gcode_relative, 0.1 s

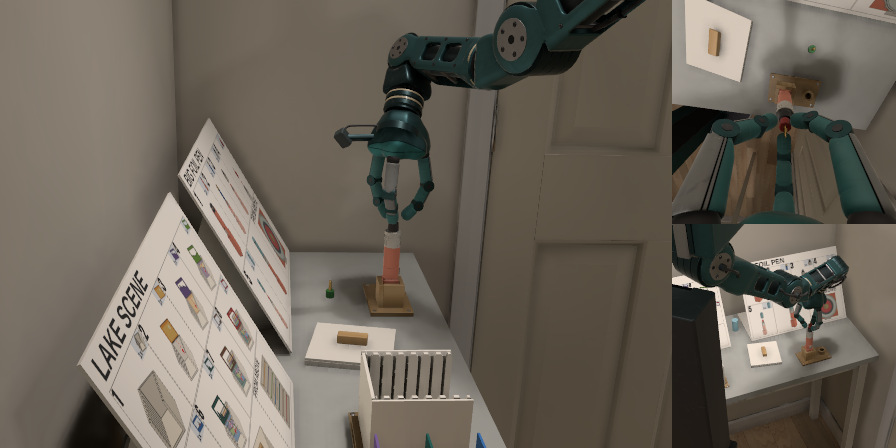R 541 -136 167, 0 0 -100, 34 -94 0, 19, tips 0 -18 152, 16 9 153, -15 9 152. Base. Camera -49 835 511, 56 -77 -31, -80 -60 3

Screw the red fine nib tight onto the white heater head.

G91 G1 X0.7 Y-0.4 Z0.1 A0.0 B0.0 C0.0 S19.2
